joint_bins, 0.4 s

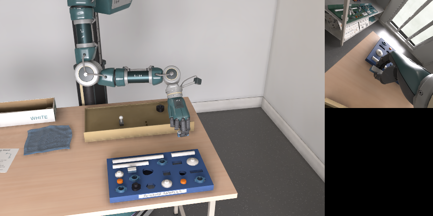R joints 10 16 -32 92 -18 -82 78, 501 -157 817, 2 -1 -100, 72 -70 2, 8, tips 15 35 124, 24 58 125, 6 58 125, -10 42 57, -22 42 51. Torso joints 841. Base. Camera 1059 -1209 1600, -46 74 -49, 85 52 0

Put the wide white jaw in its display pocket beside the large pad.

163 135 144 73 149 158 114 0 128 128 128 128 128 128 128 128 128 127 129 127 128 128 128 128 128 128 128
